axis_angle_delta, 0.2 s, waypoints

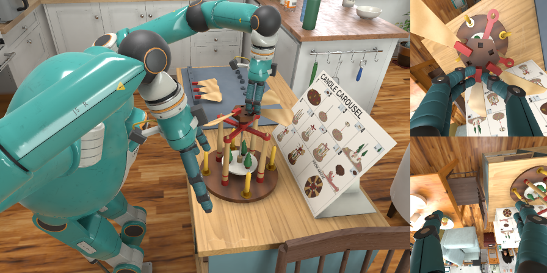R 334 -387 339, 34 0 -94, 0 100 0, 126, tips 0 -75 146, 12 74 147, -12 74 147. L 507 -56 269, -1 -5 -100, 45 89 -5, 8, tips 0 12 145, 12 -13 146, -12 -13 146. Base. Camera 304 -802 728, 7 80 -60, 100 -8 1

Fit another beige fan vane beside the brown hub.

left position: 0.0 0.0 0.0; rotation: 0.61 -0.77 -0.20 0.2; gripper: 0.7; thumb: 0.0 0.0 0.0
base: 0.0 0.0 0.0
